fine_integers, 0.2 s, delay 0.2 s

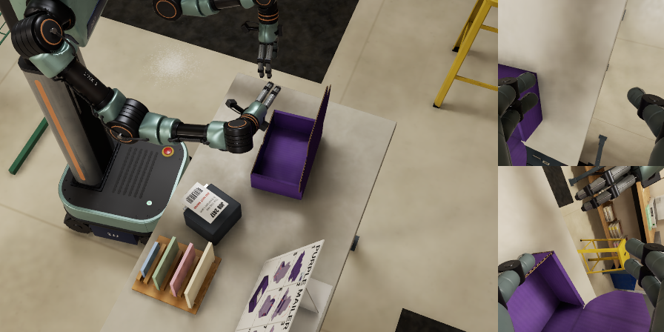R 599 -83 171, 8 86 -51, 37 45 81, 94, tips 0 -58 146, 12 53 147, -12 54 147. L 569 107 108, 10 -32 -94, 4 95 -32, 94, tips 0 58 146, 12 -54 147, -12 -54 146. Base. Camera 886 -1204 1767, -15 49 -86, 97 24 -3
59927,-8280,17108,-5570,-25682,-14901,9375,0,-5755,14579,1151,5268,14677,-1151,5392,14696,56940,10670,10807,288,29952,-4875,9439,0,5780,14551,1152,-5374,14658,-1152,-5364,14646,0,0,0

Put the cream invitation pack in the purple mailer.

58635,-19707,17019,-9179,-24809,-11395,6528,0,-4588,14575,1152,3331,14669,-1151,3519,14686,56942,10697,10806,288,29942,-4880,6648,0,4613,14562,1152,-3523,14672,-1151,-3622,14659,0,7,2
